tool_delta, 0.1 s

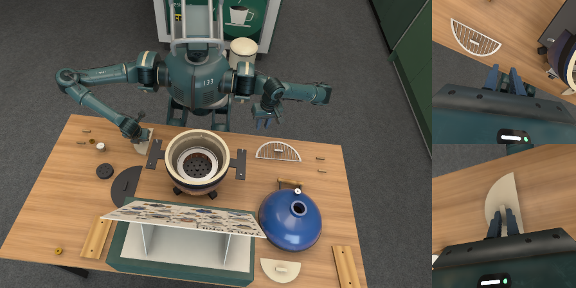R -297 1092 748, 4 93 36, 99 0 -11, 11. L 239 877 684, -1 100 -1, -99 -1 -16, 24. Base. Camera 1879, 5 83 56, 100 -5 0

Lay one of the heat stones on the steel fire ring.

R501500497500500500489 L500500500 B500500500
